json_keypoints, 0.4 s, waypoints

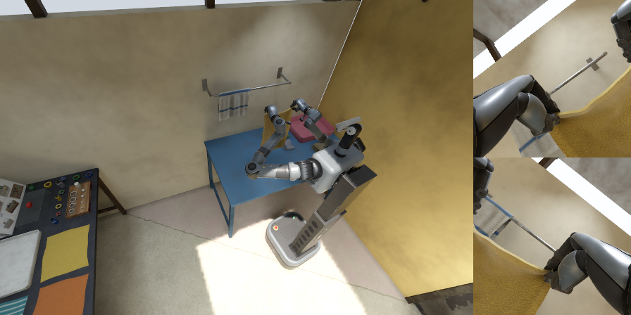R 597 -108 555, 76 0 -65, 65 2 76, 0, tips 16 30 122, 23 43 122, 6 41 121, -13 47 121. L 614 92 557, 74 -19 -65, -63 14 -76, 0, tips 16 -31 122, 23 -43 122, 6 -43 122, -13 -47 121. Base. Camera -345 946 1469, 56 -35 -75, -48 -87 5
{"right": {"points": [506.1, -108.2, 633.3, 590.5, -108.3, 547.4, 603.5, -108.0, 562.6], "thumb": [16.4, 29.7, 122.0], "index": [23.1, 42.7, 122.1], "middle": [5.6, 41.3, 121.0], "ring": [-12.6, 47.2, 121.2]}, "left": {"points": [526.1, 114.6, 635.3, 608.1, 93.4, 549.7, 620.8, 90.5, 564.9], "thumb": [15.9, -30.8, 121.8], "index": [23.1, -43.0, 122.2], "middle": [5.6, -42.8, 121.8], "ring": [-12.6, -47.1, 121.1]}, "base": [0.0, 0.0, 0.000]}

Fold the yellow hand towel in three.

{"right": {"points": [555.8, -95.6, 621.0, 631.2, -93.7, 527.1, 645.7, -92.9, 540.9], "thumb": [20.8, 60.8, 107.9], "index": [21.9, 25.8, 111.8], "middle": [5.6, 36.6, 117.9], "ring": [-12.1, 47.2, 121.2]}, "left": {"points": [568.0, 125.4, 623.3, 642.1, 109.3, 529.8, 656.3, 106.7, 543.6], "thumb": [21.0, -64.1, 106.0], "index": [22.1, -24.8, 112.0], "middle": [5.6, -35.4, 117.5], "ring": [-12.1, -47.1, 121.1]}, "base": [-0.1, 0.0, 0.000]}
